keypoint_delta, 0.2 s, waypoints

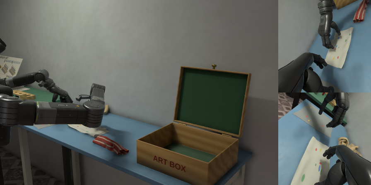R -293 564 1578, 1 100 1, -57 0 82, 77, tips 15 1 124, 24 93 125, 6 93 125, -10 40 66, -21 39 60. L -462 512 1658, 0 100 0, -100 0 -9, 59, tips 15 -10 124, 24 -84 126, 7 -84 125, -10 -41 66, -21 -39 60. Base. Camera 615, 0 25 97, 100 1 0

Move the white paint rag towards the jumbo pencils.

R492511497512500503486501494t500500500i500500500m500500500r500500499l500500500 L500500500496500499505500500t500501500i500500500m500500500r500500500l500500500 B500500500
